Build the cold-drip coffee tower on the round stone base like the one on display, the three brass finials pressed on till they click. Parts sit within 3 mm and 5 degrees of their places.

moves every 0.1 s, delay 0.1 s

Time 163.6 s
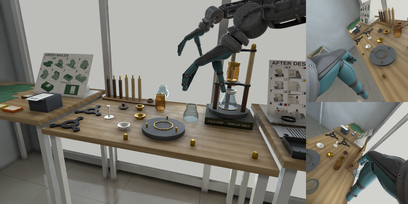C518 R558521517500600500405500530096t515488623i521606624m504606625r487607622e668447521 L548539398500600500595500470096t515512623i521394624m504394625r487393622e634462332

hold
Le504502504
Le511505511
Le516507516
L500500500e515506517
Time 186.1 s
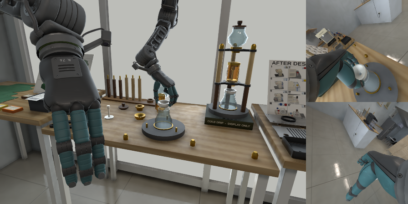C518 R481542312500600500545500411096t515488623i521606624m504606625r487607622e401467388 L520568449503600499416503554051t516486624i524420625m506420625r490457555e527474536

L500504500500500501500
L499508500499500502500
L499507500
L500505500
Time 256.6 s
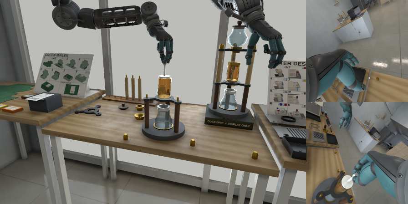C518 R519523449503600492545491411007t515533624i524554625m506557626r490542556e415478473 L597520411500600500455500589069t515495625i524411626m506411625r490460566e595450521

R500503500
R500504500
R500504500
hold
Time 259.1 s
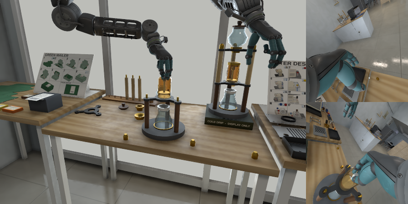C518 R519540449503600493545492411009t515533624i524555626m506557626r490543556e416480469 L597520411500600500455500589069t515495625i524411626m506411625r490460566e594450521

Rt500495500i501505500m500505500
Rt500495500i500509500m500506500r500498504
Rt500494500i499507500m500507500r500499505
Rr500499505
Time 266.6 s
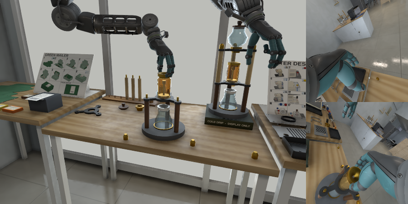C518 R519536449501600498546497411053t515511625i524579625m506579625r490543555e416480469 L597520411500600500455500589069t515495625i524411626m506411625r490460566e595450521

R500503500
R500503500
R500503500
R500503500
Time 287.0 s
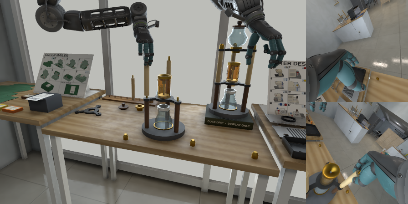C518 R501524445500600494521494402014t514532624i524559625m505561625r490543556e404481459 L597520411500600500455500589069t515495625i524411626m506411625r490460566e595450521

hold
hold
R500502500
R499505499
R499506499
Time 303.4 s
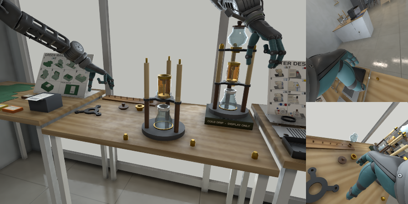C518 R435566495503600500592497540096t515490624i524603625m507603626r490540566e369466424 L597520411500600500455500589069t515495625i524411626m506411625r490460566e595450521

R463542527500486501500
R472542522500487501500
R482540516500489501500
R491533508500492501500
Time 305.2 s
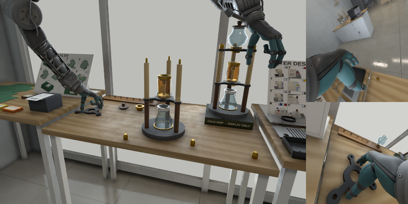C518 R417600509501600501576499566096t515490624i524603625m507603626r490540566e390480438 L598520411500600500455500589069t515495625i524411626m506411625r490460566e595450521

Rt500506500i500495500m500496500
R499501499500500500500t500505500i500497499m500495500
Rt500506500i500497499
Rt500507501i500496500m500495500
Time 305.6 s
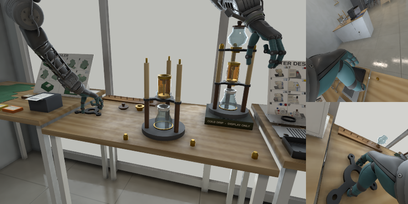C518 R417600509501600501576498565087t515496624i524595626m507600625r490540566e390480438 L597520411500600500455500589069t515495625i524411626m506411625r490460566e595450521

Rt500508500i500494500m500495500
Ri500494500m500495500
Rt501507500i500495500m500495500
Rt501503500i500499500m500494500
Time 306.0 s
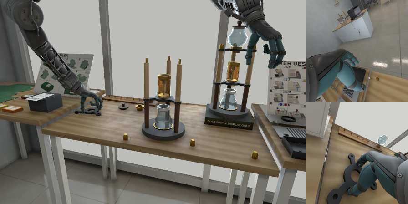C518 R417600509501600501575499566079t514499624i524590625m507595625r490540566e390480438 L597520411500600500455500589069t515495625i524411626m506411625r490460566e595450521

hold
Rt501509501i499496500m500497500
Rt501524500i499489500m500491500r500500498
Rt502538497i499482500m499484499r500500497
Rt503542495i499481499m499482498r500500497
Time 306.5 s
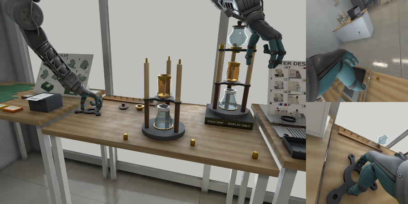C518 R417600509501600501575499566075t514500624i524588625m507592625r490540565e390480438 L597520411500600500455500589069t515495625i524411626m506411625r490460566e595450521

R501498499t503542494i499480498r500500497
R501496499r500500497
R501496500m500482498r500500497
Rr500500497
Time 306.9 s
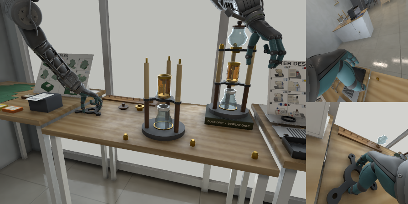C518 R417599509501600501576499565073t514502624i524588625m506592625r490540561e389480438 L597520411500600500455500589069t515495625i524411626m506411625r490460566e595450521

hold
Rr500501498
hold
Re497498503
Rr500501499e492496508
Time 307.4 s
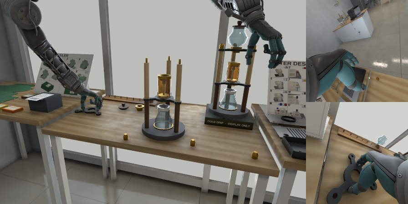C518 R417599509501600501576498565073t514502624i524588625m507592625r490541558e389480437 L597520411500600500455500589069t515495625i524411626m506411625r490460566e595450521

Re489494511
Re489494512
Rr499501499e490495511
Re491495511
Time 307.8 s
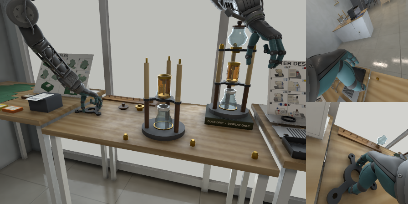C518 R417599509501600501576498565073t514502624i524588625m507592625r490542557e385477441 L597520411500600500455500589069t515495625i524411626m506411625r490460566e595450521

Re493495510
R500500500e494495510
Re496497507
hold
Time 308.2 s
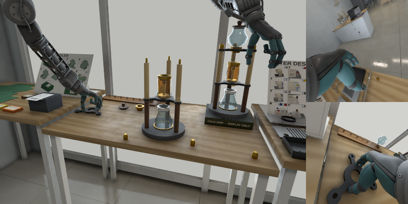C518 R417599509501600501576498566073t514502624i524588625m507592625r489543556e382475446 L598520411500600500455500589069t515495625i524411626m506411625r490460566e595450521

hold
R502495492
R504490484
R507481474500501500500
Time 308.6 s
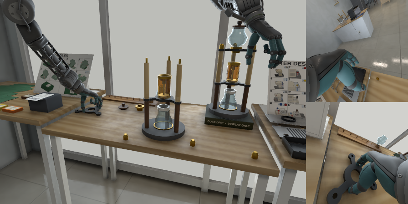C518 R417598508501600501576498566073t514502624i524588625m507592625r489543556e380475446 L598520411500600500455500589069t515495625i524411626m506411625r490460566e595450521

R512473468t504539495i498478499
R516463463
R519456462500501499500
R522450466
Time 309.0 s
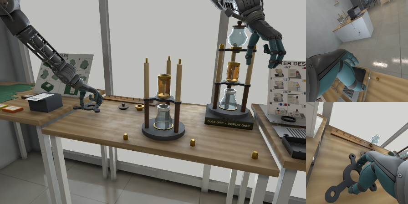C518 R422587495501600502576498565072t514503624i524589625m507591625r489543556e368466441 L597520411500600500455500589069t515495625i524411626m506411625r490460566e595450521

R526448471
R529446478499501500500
R531446482
R534446486500501500500
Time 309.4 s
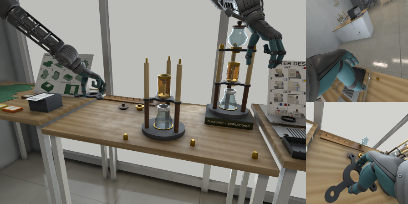C518 R432565482501600501577498564072t515503624i524589625m507591625r489543556e356453443 L597520411500600500455500589069t515495625i524411626m506411625r490460566e595450521

R537448488500502499500
R540449491
R542451492500501500500e506505520
R545453491500501500500e513513523
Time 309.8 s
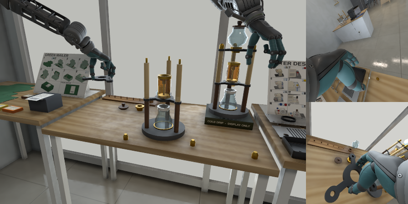C518 R447542477502600501578498563072t515503624i524589625m507591625r489543556e354449448 L597520411500600500455500589069t515495625i524411626m506411625r490460566e595450521

R546455491e520520523
R548458488500501500500e528527522
R550461487e537533521
R552464485e546537519
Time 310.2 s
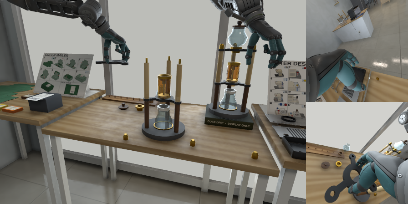C518 R467523472501600501579498562072t515503624i524589625m507591625r489543556e362457457 L597520411500600500455500589069t515495625i524411626m506411625r490460566e595450521

R553467483e555539515
R554471480500501500500e563539509
R555476478e568537498
R557482475e567536471
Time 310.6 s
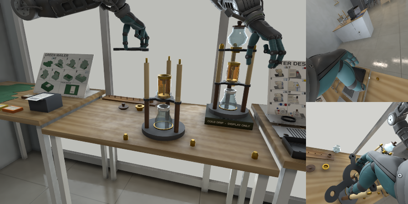C518 R490509464501600501579498561072t515503624i524589625m507591625r489543556e385473463 L597520411500600500455500589069t515495625i524411626m506411625r490460566e594450521

R556490473e561531445
R548503474500500499500e547521436
R538515479e532510450
R522520486
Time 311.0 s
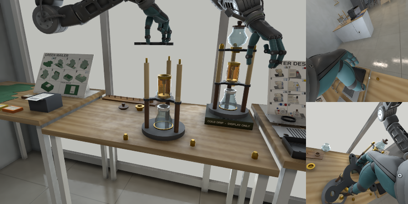C518 R513505453501600501579499561072t515503624i524589625m507591625r489543556e411486444 L598520411500600500455500589069t515495625i524411626m506411625r490460566e595451521

R510519494
R502513498
hold
hold
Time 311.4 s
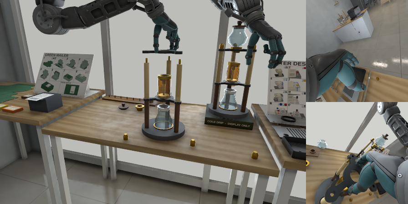C518 R519512449502600501579498561072t515503624i524589625m507591625r489543556e415486438 L597520411500600500455500589069t515495625i524411626m506411625r490460566e595450521

hold
R500501500500497501500
R500503500500495501500
R501504500500494501500
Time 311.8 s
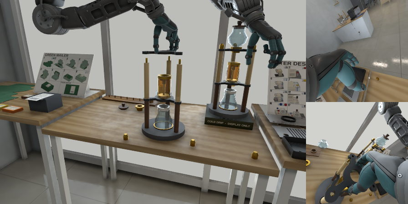C518 R519513449501600501578498563072t515503624i524589625m507591625r489543556e415486437 L597520411500600500455500589069t515495625i524411626m506411625r490460566e595450521

R500505501500495501500
R501505500500497500500
R500507500
hold
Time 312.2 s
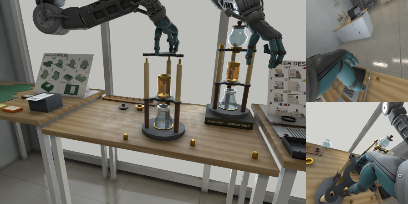C518 R519515449500600501574499567072t515503624i524589625m507591625r489543556e417487435 L598520411500600500455500589069t515495625i524411626m506411625r490460566e595450521

hold
hold
R501501500499499500500
hold
R501502499
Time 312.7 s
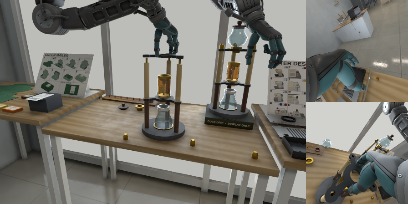C518 R519516449500600501574499568072t515503624i524589625m507591625r489543556e416487435 L597520411500600500455500589069t515495625i524411626m506411625r490460566e595450521

R500504500
R499505500
R499504500t502539494i499479498m498483498
hold
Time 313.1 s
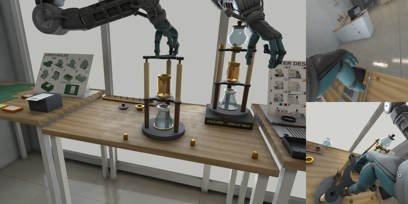C518 R519518449500600500573500568072t515503624i524589625m507591625r489543556e416487435 L597520411500600500455500589069t515495625i524411626m506411625r490460566e595450521

hold
hold
R500502500500501500500
R501505501
R500507501
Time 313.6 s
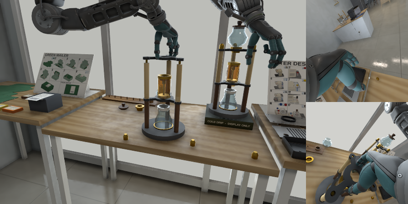C518 R519518449500600500574500568072t514503624i524589625m506591625r489543556e416486435 L597520411500600500455500589069t515495625i524411626m506411625r490460566e595450521

R500507500
R500506499
R500504500t502530498i499484500m500487499
Rt500510500i500495500m500495500
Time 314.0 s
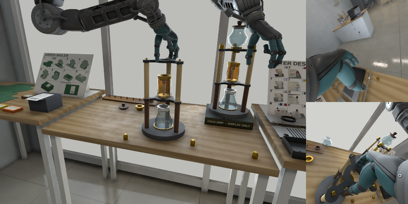C518 R519521449500600500574500567072t514503624i524589625m506591625r489543556e415486435 L597520411500600500455500589069t515495625i524411626m506411625r490460566e595450521

Rt500499500i500501500m500501500
Rt500497500i500503500m500503500
Rt500496500i500505500m500505500
Rt501489499i500510500m500513500r500498504
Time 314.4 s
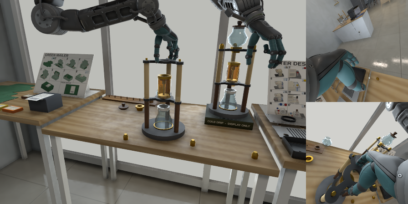C518 R519522449500600500574499567077t514500624i524590625m506593625r489543556e415486435 L597520411500600500455500589069t515495625i524411626m506411625r490460566e595450521

Rt501491500i500509500m500509500r501497506
Rt501495500i500506500m500503500r501498507
Rt500501501r500500506
Rr500500504
